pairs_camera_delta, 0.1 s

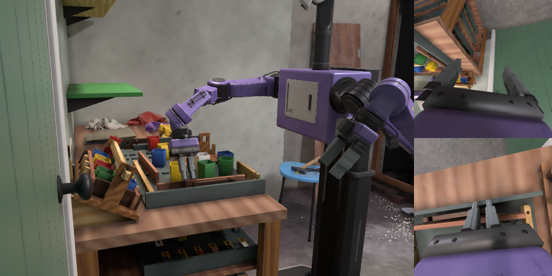R -62 124 1151, 17 95 -26, -94 7 -33, 17. L 308 67 875, -57 79 23, -8 22 -97, 94. Base. Camera 470, 1 -97 -23

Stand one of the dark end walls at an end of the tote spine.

R: position x=-1 y=+3 z=+1 rotation rx=+0.0 ry=+0.0 rz=+0.1 | L: position x=+0 y=+0 z=+0 | base forward=+0 left=+0 turn_left=+0.0
